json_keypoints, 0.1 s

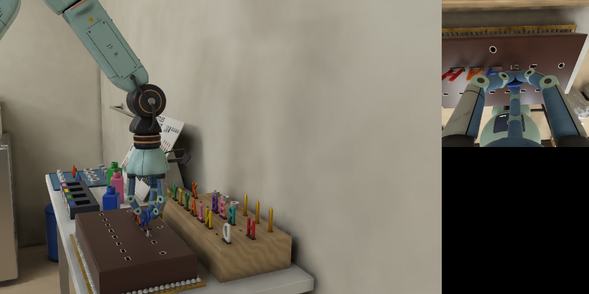R 422 -32 119, 1 -3 -100, -52 -86 2, 5, tips 0 -10 145, 8 5 146, -11 6 147. Base. Camera 175 -924 433, 42 89 -17, 91 -42 2
{"arm": {"points": [420.6, -27.8, 238.8, 428.6, -21.3, 118.6, 415.7, -42.7, 119.1], "thumb": [0.0, -9.7, 145.3], "index": [8.4, 4.7, 145.7], "middle": [-10.8, 5.6, 146.6]}, "base": [0.0, 0.0, 0.000]}

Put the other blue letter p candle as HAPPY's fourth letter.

{"arm": {"points": [420.6, -27.9, 233.8, 427.3, -23.4, 113.6, 417.0, -40.6, 114.1], "thumb": [0.0, -8.9, 144.9], "index": [6.9, 6.5, 145.5], "middle": [-4.9, 1.9, 143.7]}, "base": [0.0, -0.1, 0.000]}
